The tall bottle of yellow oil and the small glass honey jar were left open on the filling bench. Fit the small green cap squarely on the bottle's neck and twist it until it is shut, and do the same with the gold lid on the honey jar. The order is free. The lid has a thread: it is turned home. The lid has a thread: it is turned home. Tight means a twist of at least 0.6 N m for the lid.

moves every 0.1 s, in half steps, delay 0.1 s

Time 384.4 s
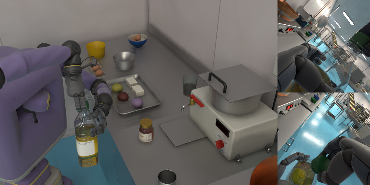C533 R444660472500600500511500401023t509518604i526557606m507557606e386609444 L445684472433500426426501567077t516512604i526419608m507419608e440711587

L496496500502496501500
R498496499
hold
Rt513523495i500486494m500493498
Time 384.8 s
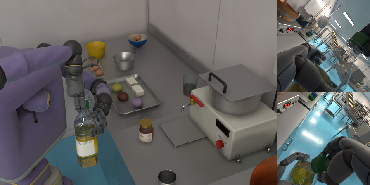C533 R444660472499600501510501400023t509518604i526557606m507557606e387610444 L445684472433500425425500567077t516512604i526419608m507419608e440711587

R499498497498494499500t506508499i500495498m500498499
R499498497498484499500t500499500i500501500m500501500
R496496498499482497500t501497500i500503500m500503500
R496496500499486497500t502495500i500505500m500505500
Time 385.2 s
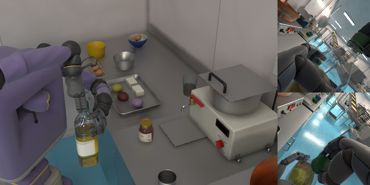C533 R444660472499600501519501402028t507516604i526559607m507559607e386609442 L445684472434500425425500566077t516512604i526419608m507419608e440712588

R497498501498490499500t506486501i500517500m500515500
R497498501498492499500t508485501i500520499m500515500
R497500501500482500500t507492501i500513500
R497500501500468500500t504499501i500504500e490498480
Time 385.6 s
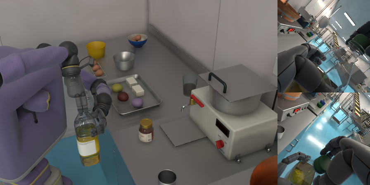C533 R444660472500600500529500404057t515503605i526575607m507575607e385609440 L445684472434500425425500566077t516512604i526419608m507419608e440712588

R497500501500452500500
R497498501501438498500t501502500
R497498501501438498500
R497496501500446500500
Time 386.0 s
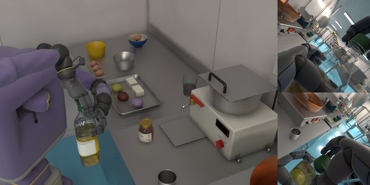C533 R444661472500600500565500424055t516505606i526576607m507576607e381610431 L445684472434500425425500566077t516512604i526419608m507419608e440712588

R497496501500464500500
R497496501500482500500
hold
R497498501
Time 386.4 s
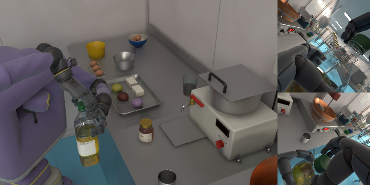C533 R445660472499600500578501437055t517505605i526576607m507576607e379611427 L445684472434500425425500566077t516512604i526419608m507419608e440712588

hold
hold
R501498498
R504496495t500506500i500495500m500495500
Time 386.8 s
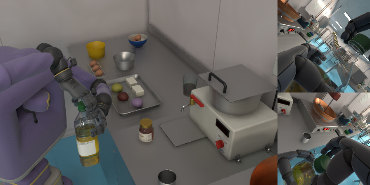C533 R445661472499600500577501437055t517505605i526576607m507576607e379611427 L445684472434500425425500566077t516512604i526419608m507419608e440712588

hold
Ri500495500m500495500
Rt500505500i500495500m500495500
Ri500495500m500495500
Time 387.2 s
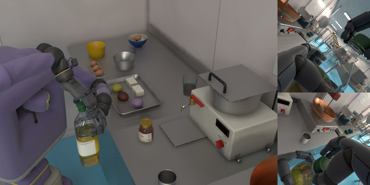C533 R446660471499600500577501437045t517510605i526571607m507571607e379612427 L445684472434500425425500566077t516512604i526419608m507419608e440712588

Rt500499500i500495500m500495500
Ri500494500m500494500
Ri500494500m500494500
Ri500494500m500494500 L497494501498500499500
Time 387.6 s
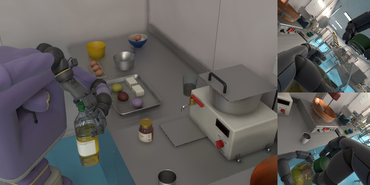C533 R445660471499600500577501437038t517510605i526563607m507563607e379612427 L445684472434500425425500566077t517512604i526419608m507419608e440712588

Ri500494500m500494500
Ri500494500m500494500
Ri500494500m500494500
R497498501i500497500m500494500
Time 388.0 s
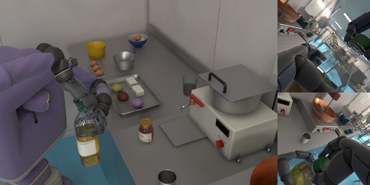C533 R446660471499600500577501437032t517509605i526557607m507557607e379612427 L445684472434500425425500566077t516512604i526419608m507419608e440712588

Ri500500499m500494499 Lt502486502
Rt500504500i500498499m500498499
Rt501516499i500491497m500495498
Rt502527495i500484493m500491497
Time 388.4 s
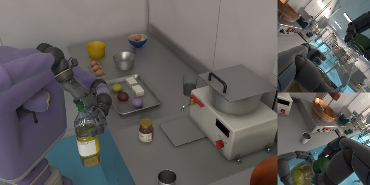C533 R446660471499600500577501437029t517510606i526555607m507555607e379612427 L445684472434500425425501566077t516512604i526419608m507419608e439712588

Rt503534491i500479489m500488495
L496496500
Rt503533491i500478489m500486495
Rt503529492i500480490m500488495
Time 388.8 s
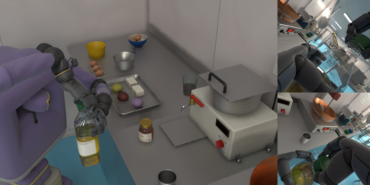C533 R446661471499600500577501437025t516513605i526553606m507553606e379612427 L445684472434500425425501566077t517512604i526419608m507419608e439712588

Rt502523495i500484493m500490497
Rt502524495
hold
hold
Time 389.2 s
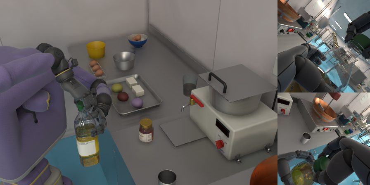C533 R446661471499600500577501437025t516513606i526553607m507553607e379612427 L445684472434500425425501566077t517512604i526419608m507419608e439712588

R497494501
hold
R497494501
hold
hold
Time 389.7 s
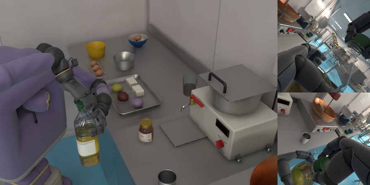C533 R446661471499600500577501437025t516512606i526553607m507553607e379612427 L445684472434500425425501566077t517512604i526419608m507419608e439712588

R499494502501518498500
R499494502501536498500
R501494503500542500500t504526494i500483492e515488543
R501496503500544500500t507529493i500481491m500488496
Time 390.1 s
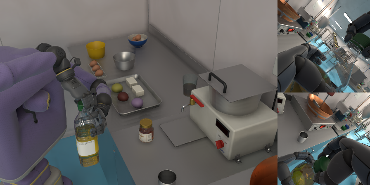C533 R446660472500600501566501425025t513513605i526553607m507553607e381610432 L445684472434500425425500566077t517512604i526419608m507419608e440712588

R501496503498546499500t509532491i500479489m500487494
R502496501500546500500t512533490i500478488
R503494499500546500500t514533491
R501496498500542500500t516532491
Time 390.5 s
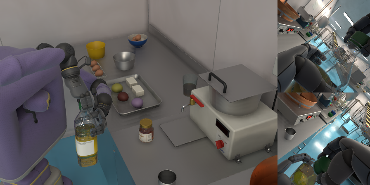C533 R447660472500600500538501407023t507514604i526553607m507553607e385610440 L445684472433499425425500567077t519512604i526419608m507419608e440712588

R501496498500526500500
R499496497500512500500t520532491i500479489 Lt497486502
hold
Rt522532491
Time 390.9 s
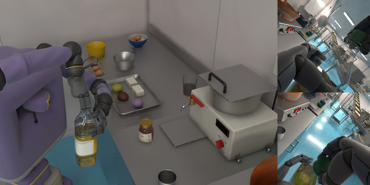C533 R447660472499600500524500403022t506515604i526552607m507552607e387610443 L445684472433499426426500567077t519512604i526419608m507419608e440711588

R498494499501506498500
R501494498501518498500t523533490
R502496496498530499500
R501496498498524499500
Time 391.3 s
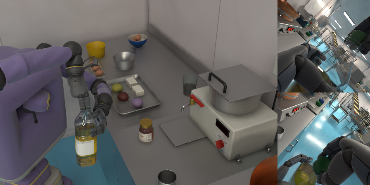C533 R447660472499600501516501401022t509514605i526552607m507552607e388611445 L445684472433499426426499567077t520512604i526419608m507419608e440711588

R501494498t521533489 Lt495486502
hold
R499494497501504498500
hold
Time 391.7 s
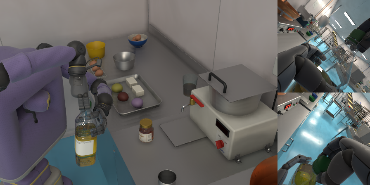C533 R447660472499600500510500401022t509515605i526552607m507552607e388611446 L446684472433499426426499567077t520512604i526419608m507419608e440711587

R501494498501506498500 Lt494485502
R500494496501518498500
R500496496500530500500
R500496496500524500500
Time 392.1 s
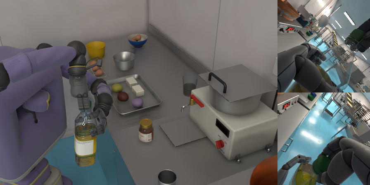C533 R447660472499600500503500400021t508515604i526552607m507552607e389612447 L445684472433499426426499567077t520512604i526419608m507419608e440711587

Lt493485502m501510500
hold
hold
R500494496500522500500e518520504
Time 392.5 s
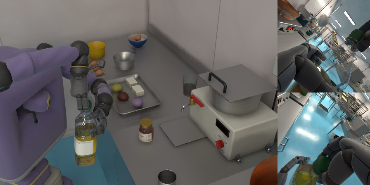C533 R447661472499600500497500400021t508515604i526552607m507552607e389612448 L445684472433499426426498567077t520512604i526419608m507419608e440711587

R499494493500534500500 Lt492485502m501510500
R501496494500526500500
L493496501498496495500
R500494496501506498500
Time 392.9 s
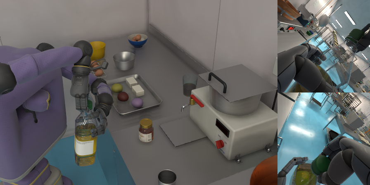C533 R447660471499600500483500401020t507516604i526551606m507551606e392614449 L446684472433499426426498567078t520512604i526418608m507418608e440711587

Lt490485502i501521499m501510501
R500494496 Li501521499m501510501
Rt514525495i500485493m500492497 Li501522498m501510500
Rt507508500i500495498m500497499 Lt490485502i501522498m501511500
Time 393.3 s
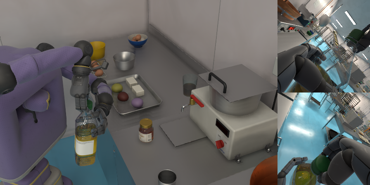C533 R447660471499600500482500402020t508516604i526551606m507551606e392614449 L446684472433499426426497567078t520512604i526418608m507418608e440711588

R499494497500502500500t500499500i500501500m500501500 Li501522498m501511500
R496494498500498500500t502497500i500503500m500503500 Lt490485502i501522498m502510500
R496494498501494498500t503495500i500505500m500505500 Li501522498m502510500
R494494499501492498500t508488500i500520499m500517499 Lt491485502i501521499m501510501
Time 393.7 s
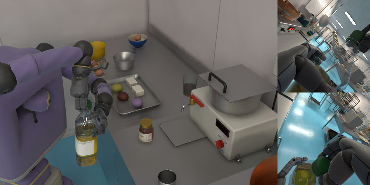C533 R447660471499600500483500401025t504513604i526553607m507553607e392614449 L446684472434499425425498566078t517512604i526419608m507419608e440711588

R493496501500492500500t512480501i500529499m500525500 Li501521498m501510500
R492498503500490500500t513481500i500523499m500523499 L494492499i501521498m501509500
R491498505500490500500t507495501i500512500
R492494503500488500500t502504501m500504500e491490500 Lt502486503m501508500
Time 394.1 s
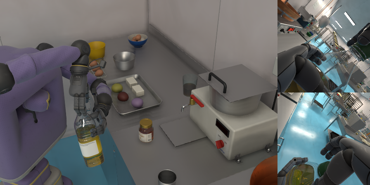C533 R446660471500600500489500401068t514494605i526578607m507578607e391613447 L445684472434500425425500566077t507513602i526420608m507419608e439711588

R492488503500484500500t499507501e485482504 Lt503486503
R492472503500478500500e477474502 Lt504486504i500520499
R491460500500470500500t500502500e469466501 L498494504t505486504
R490452493498462499500e460462492 L501492512500498500500
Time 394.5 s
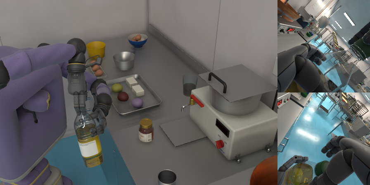C533 R445656472500600500504500400067t516499606i526581607m507581607e385607447 L445684472434500425425500566077t509513602i526420608m507420608e439712588

R487452490495456496500e457468478 L505490522500496500500t505485504i500519499
R480462482490456493500 L513486544501492498500t506485504
R473474472485456489500 L521484563501488498500
R469482468484458486500 L528480577500484500500
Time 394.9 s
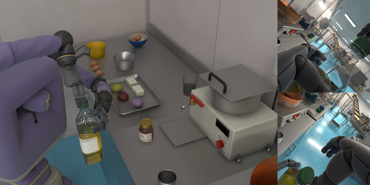C533 R442648469504600495536494407067t517499606i526581607m507581607e374600440 L448683479437500422422500563078t512514603i526420608m507420608e439710597

R466488464483460485500 L531480585500484500500t505485503
R466490464483460485500e453504431 L532480588500484500500e484470585
R466492464482460487500 L532480588500484500500e481464586
R465492461482460487500 L534480587500482500500t505485503m499508500e477460582
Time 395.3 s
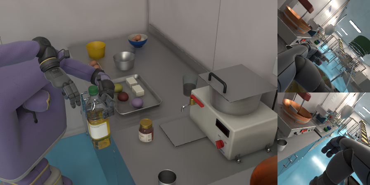C533 R436646461518597486561478424067t517499606i526581607m507581607e363600425 L456680498448500415415500552077t514513603i526420608m507420608e434705616

R465492461483460485500 L535480585500482500500
R469492463484464486500 L538482584500484500500
R473492468485468489500e456538438 L541486581500484500500
R480494477488478492500e475538451 L547488579500484500500
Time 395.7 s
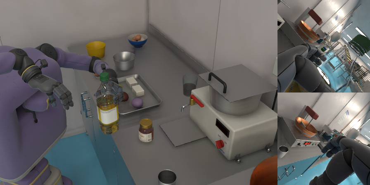C533 R430644453533592481577462448067t517499606i526581607m507581607e350606411 L465677516459501409409500541077t515513603i526420608m507420608e428696632

R486496487494486495500e487528467 L547488578500484500500
R492498494e496514485 L549488578500484500500
Re500506496 L549486578500484500500
L552488577500482500500
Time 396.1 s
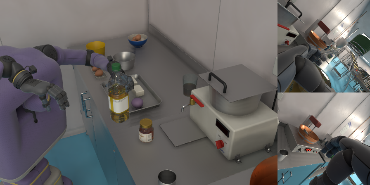C533 R428644450537591480580458457067t517499606i526581607m507581607e348610406 L476676534471501404404500529077t515513603i526420608m507420608e420693639

L554492574499482497500
R496496500 L559498567499484497500t505485503i499519499m499508501
L564506561500482500500
L568512552500482500500
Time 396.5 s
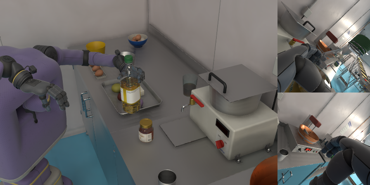C533 R428644450537591480580458457067t517499606i526581607m507581607e348610406 L490677550484501401401500516077t516513603i526420608m507420608e416696640

L573518547500482500500
L574522544500482500500
L574522544501482498500
L571522542501484498500
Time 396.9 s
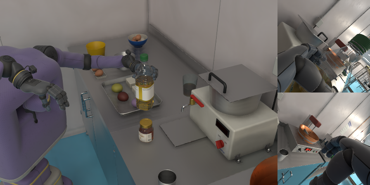C533 R428644450537591480580458457067t517499606i526581607m507581607e348610406 L505682559496501400400500504077t516513603i526420608m507420608e418700636

L568524539500484500500
L562524533500484500500
L559522530500486500500
L557522525500486500500
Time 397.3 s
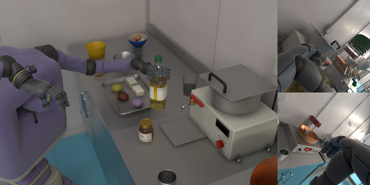C533 R428644450537591480580458457067t517499606i526581607m507581607e348610406 L522689569509502400400501491077t517513603i526420608m507420608e425705627

L552522522500486500500
L546520519500488500500
L539516516501490498500
L525510512501492498500
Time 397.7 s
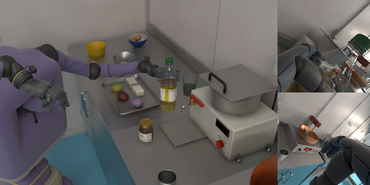C533 R428644450537591480580458457067t517499606i526581607m507581607e348610406 L534696574518502402402500482077t516513603i526420608m507420608e431706619

L514502507
L505496503
hold
hold
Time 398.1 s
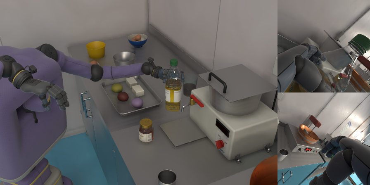C533 R428644450537591480580458457067t517499606i526581607m507581607e348610406 L538698575520502402402501480077t516513603i526420608m507420608e433706617

hold
hold
hold
R495500496 L495490497
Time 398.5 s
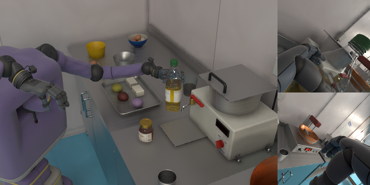C533 R428644450537591480580458457067t517499606i526581607m507581607e348610406 L538698575520502402402501480077t516513603i526420608m507420608e432706617

hold
hold
hold
L502500501
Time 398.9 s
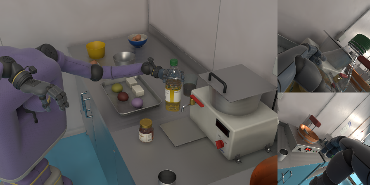C533 R428644450537591480580458457067t517499606i526581607m507581607e348610406 L538697575520502402402501480077t516513603i526420608m507420608e432706617

L508506502
L514512504504500497500
L515516505504498495500
L510518502
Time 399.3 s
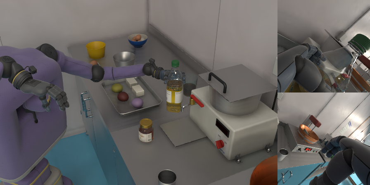C533 R428644450537591480580458457067t517499606i526581607m507581607e348610406 L541701576520503402402502480077t517513603i526420608m507420608e435706613

L504514500
L501508498
L498502499
Lt502485503m499508500
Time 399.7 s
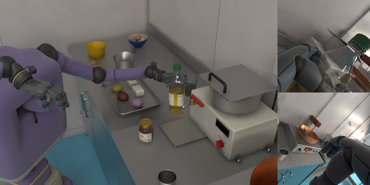C533 R428644450537591480580458457067t517499606i526581607m507581607e348610406 L542705576521503402402503479077t517513603i526420608m507420608e437706610

hold
hold
L496496498
L496498498501500498500t504488503i500515499m499506500
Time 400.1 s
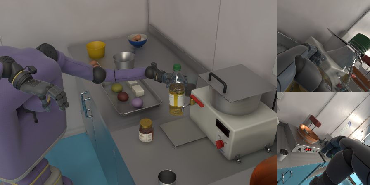C533 R428644450537591480580458457067t517499606i526581607m507581607e348610406 L542705576521503402402503479077t517513603i526420608m507420608e437706610

Lt500496501i500505500m500502500
Lt499501500i500499500m500499500
Lt499503499i500497500m500497500
Lt499504499i500496501m500496501
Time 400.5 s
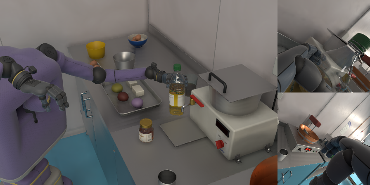C533 R428644450537591480580458457067t517499606i526581607m507581607e348610406 L542705576521503402402504479082t517516602i526418608m507418608e437706610

L496498500t500508495i500481493m500481493
Lt504515488i500473486m500476488
Lt502511491i500474483m500482490
Lt500504496i500487491m500490493
